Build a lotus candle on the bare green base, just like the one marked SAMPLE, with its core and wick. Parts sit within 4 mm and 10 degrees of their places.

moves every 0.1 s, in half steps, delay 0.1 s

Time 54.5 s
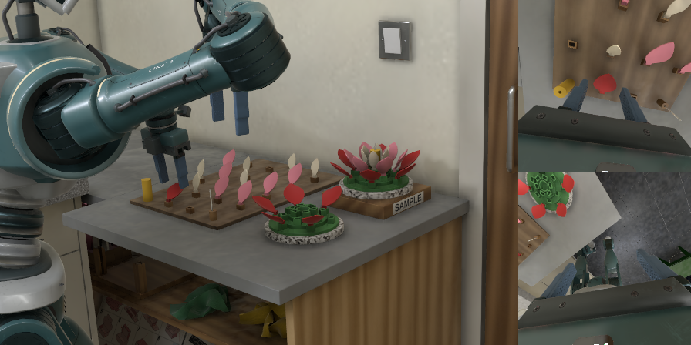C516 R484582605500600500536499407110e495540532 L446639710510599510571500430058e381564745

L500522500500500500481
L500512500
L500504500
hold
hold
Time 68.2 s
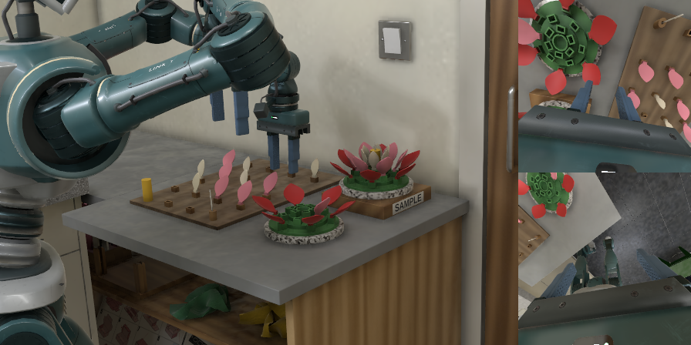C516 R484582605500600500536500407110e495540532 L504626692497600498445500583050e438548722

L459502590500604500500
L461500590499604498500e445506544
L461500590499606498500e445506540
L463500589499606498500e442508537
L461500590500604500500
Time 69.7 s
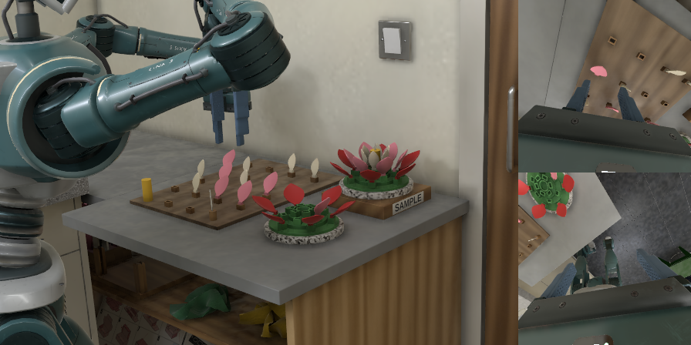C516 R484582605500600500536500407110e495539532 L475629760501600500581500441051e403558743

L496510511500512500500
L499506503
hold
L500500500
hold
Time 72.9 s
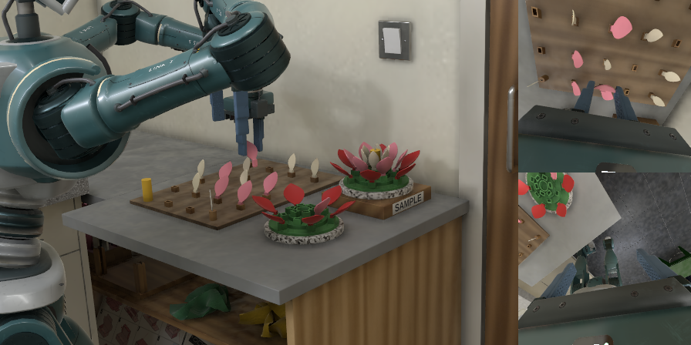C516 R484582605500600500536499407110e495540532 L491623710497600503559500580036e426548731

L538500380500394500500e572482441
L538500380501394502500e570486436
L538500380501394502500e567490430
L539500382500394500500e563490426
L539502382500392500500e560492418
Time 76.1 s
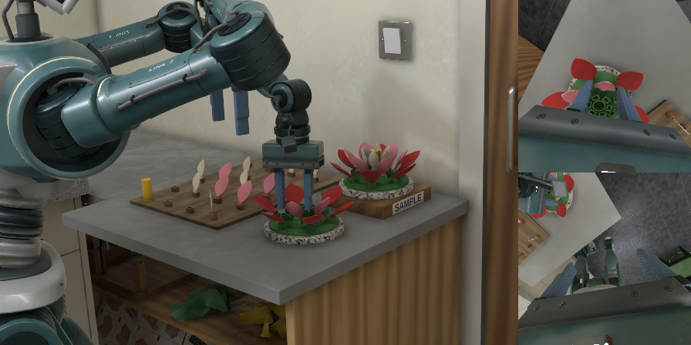C516 R484582605500600500536499407110e495540532 L510632648499600493406502533043e456548694

L499422503500532500500
L498402510502560499500
L495392518502584499500
L493402529503598501500
L491424543503604501500
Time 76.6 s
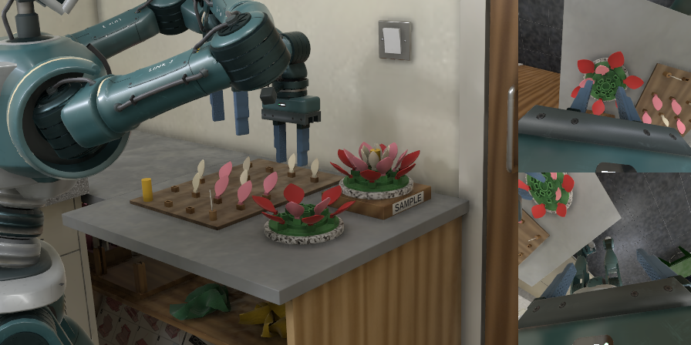C516 R484582605500600500536500407110e495540532 L509607652497600496442501581043e452539698

L488458562500606500500
L485486579500606500508e473504552
L482498596500606500500e464508562
L482500611499606498500e455512571
L480500616497606499500
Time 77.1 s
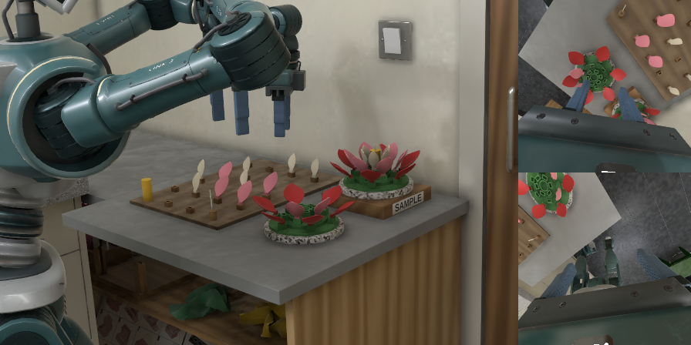C516 R484582605500600500536500407110e495539532 L505601675497600501537500593051e443540713

L478500617499606498500
L480500607499606498500
L482504598498606501500
L487520578498606501500
L489542560497606499500e473526527
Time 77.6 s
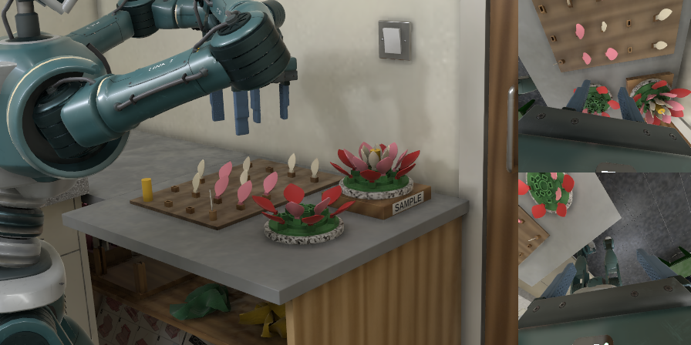C516 R484582605500600500536500407110e495539532 L500601701499600502596500529051e432545726

L492572541497606499500
L495596528498604501500
L498600516498592501500
L499588507500574500500
L499562503500546500500
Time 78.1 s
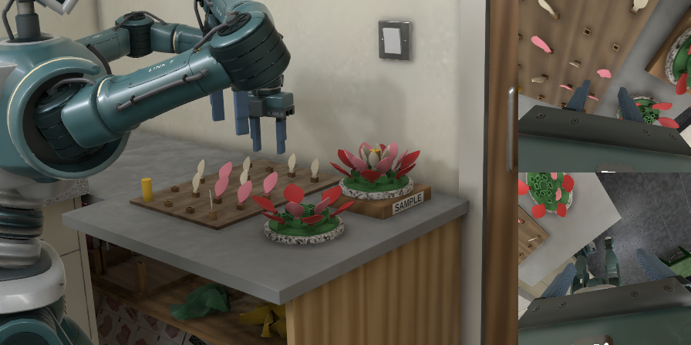C516 R484582605500600500536499407110e495540532 L499624710500600500581500441051e428556732

L498538501500520500500
L500516500500506500500
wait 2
L500500500
L500502500
L499514498
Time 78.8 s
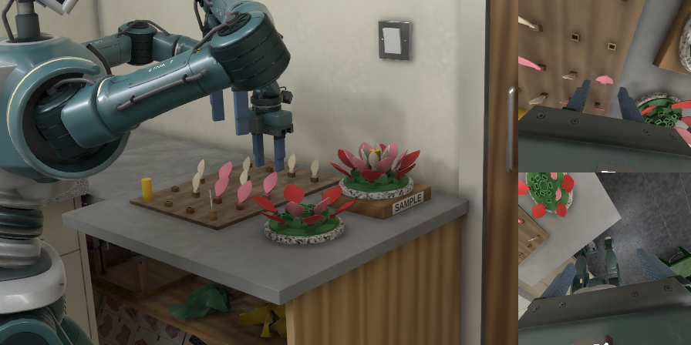C516 R484582605500600500536499407110e495540532 L499631710500600500571500429051e429561732

L497528497
L497536499499500498500
L500538500
L500530500
L500518500500500500481
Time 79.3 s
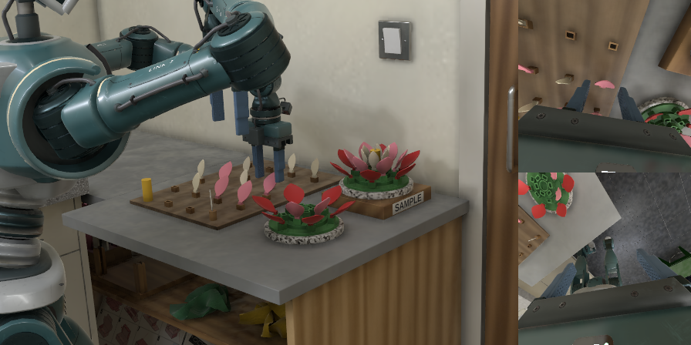C516 R484582605500600500536499407110e495540532 L498639710501600500571500429051e429565732

L500508500
hold
hold
hold
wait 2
L500494500
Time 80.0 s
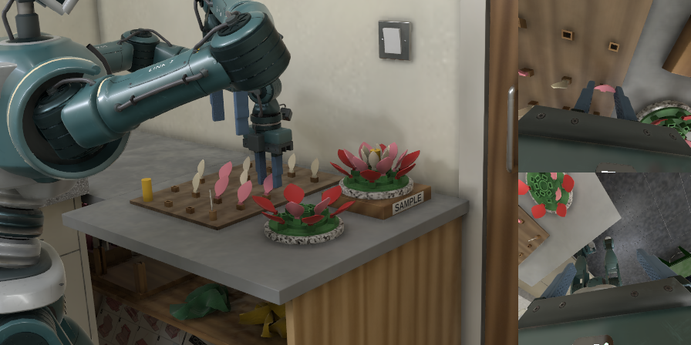C516 R484582605500600500536499407110e495540532 L498641710501600500571500429036e429566732

L500486500
L499472498500496500500e500480500
L500460496500488500500
L502452484500466500500
L502450471500442500500
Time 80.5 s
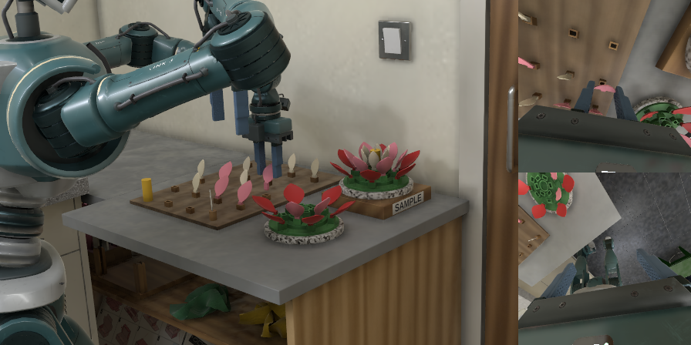C516 R484582605500600500536499407110e495539532 L499633709501600500576499435036e429562732

L506454449502420499500
L505464432503404501500
L507476422503398501500e534472469
L507486418503396501500e542474461
L506492416503396501500e543484459
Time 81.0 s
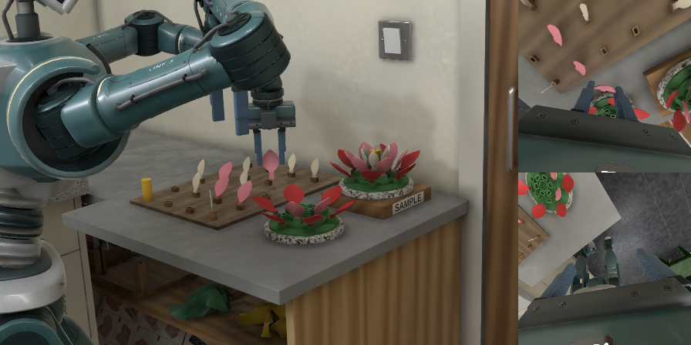C516 R484582605500600500536499407110e495540532 L500623690500600502598500522036e436554725

L504498417503396501500e541494460
L504504417503396501500e543496454
L506506416503396501500
L506512421501396502500
L505516428501398502500
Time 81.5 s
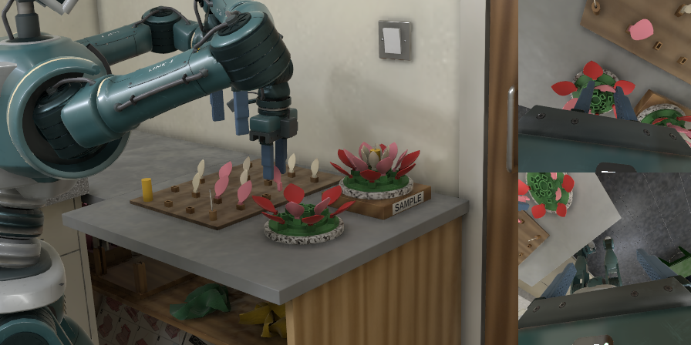C516 R484582605500600500536499407110e495540532 L502624667496600502537500593036e448553713

L503522444501410502500
L503524462501428502500
L502522479498454501500
L501516493498478501500
L499510498
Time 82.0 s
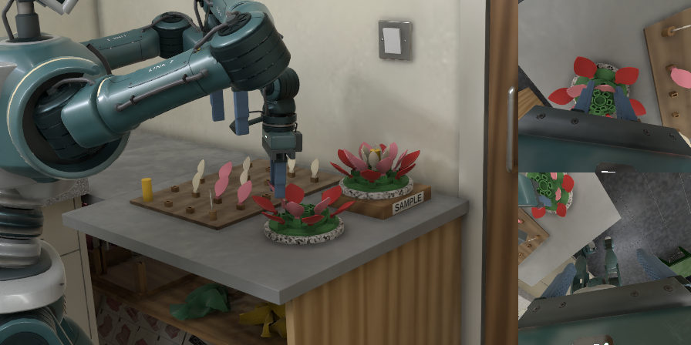C516 R484582605500600500536499407110e495540532 L502630658494600498481501598036e452555707

hold
L500500500
hold
L500500500502500499500
L500504500501500497500
L500508500501500497500
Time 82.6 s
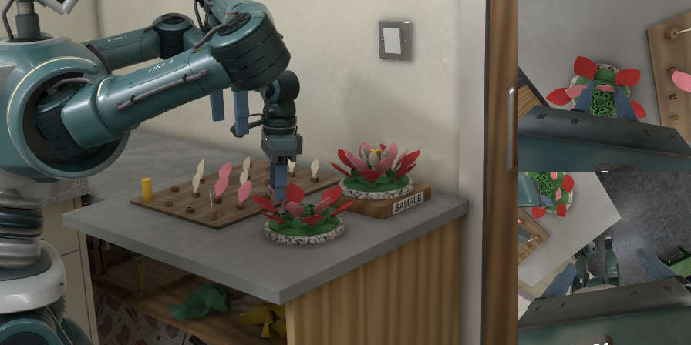C516 R484582605500600500536499407110e495540532 L502631658494600499481500598036e452556707

L499512503
L500516500
L500516500
L500514500
L500508500
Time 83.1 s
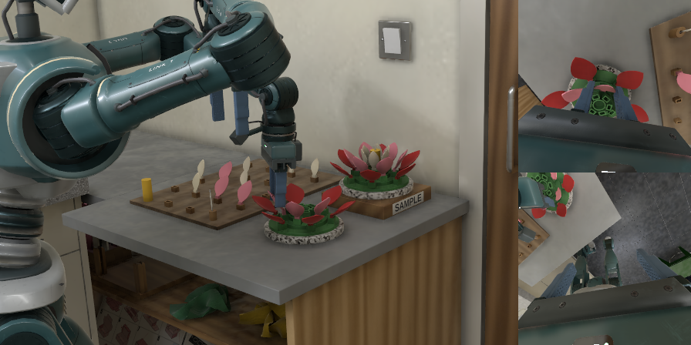C516 R484582605500600500536499407110e495540532 L502635658495600499481500598036e452557707

hold
hold
L500500500500500500510
L500500500500500500507
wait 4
L500498500
